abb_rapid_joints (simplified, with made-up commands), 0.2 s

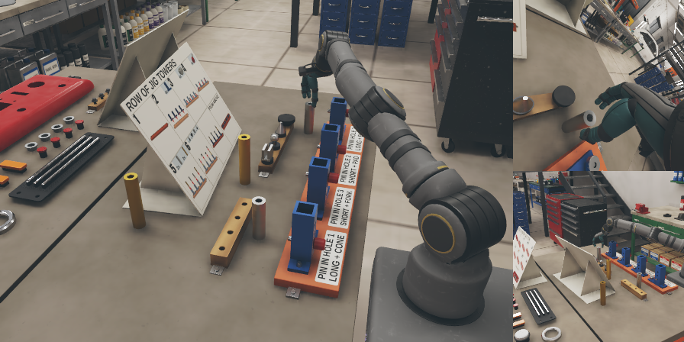R joints 45 67 -57 32 59 58 -13, 402 -565 990, 0 0 -100, 50 -87 0, 51, tips 12 7 104, 18 71 105, 4 71 105. Torso joints 531. Base. Camera 220 636 1521, 23 -81 -54, -96 -27 0
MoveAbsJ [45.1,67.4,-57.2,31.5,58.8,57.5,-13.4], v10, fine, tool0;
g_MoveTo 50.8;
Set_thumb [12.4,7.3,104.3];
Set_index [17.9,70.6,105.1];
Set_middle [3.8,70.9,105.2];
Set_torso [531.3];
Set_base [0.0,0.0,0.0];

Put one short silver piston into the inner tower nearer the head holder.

MoveAbsJ [43.4,67.6,-56.1,36.1,59.2,54.3,-15.7], v100, fine, tool0;
g_MoveTo 27.9;
Set_thumb [12.4,20.1,104.3];
Set_index [17.9,58.3,105.1];
Set_middle [3.8,58.6,105.2];
Set_base [0.0,0.1,0.0];
